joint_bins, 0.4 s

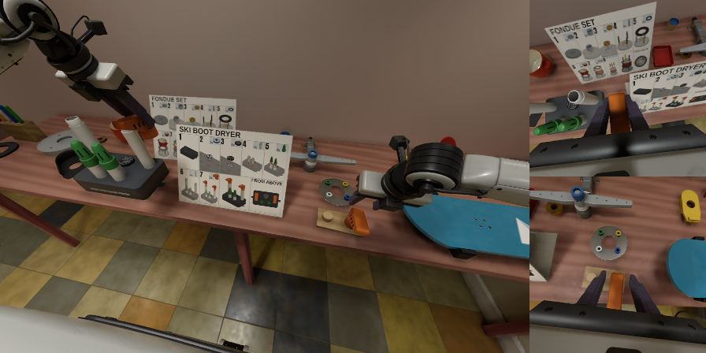R joints 96 49 -104 116 -116 72 77, 511 -207 125, 42 -3 -91, -7 -100 0, 54. L joints 89 69 -65 87 -98 90 15, 553 457 293, 42 -1 -91, -2 -100 1, 35. Torso joints 354. Base. Head 11 45. Camera 150 16 545, 69 14 -71, 19 -98 0

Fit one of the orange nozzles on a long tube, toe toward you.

128 128 128 128 128 128 128 108 138 124 134 63 125 134 67 40 128 128 128 128 128 128
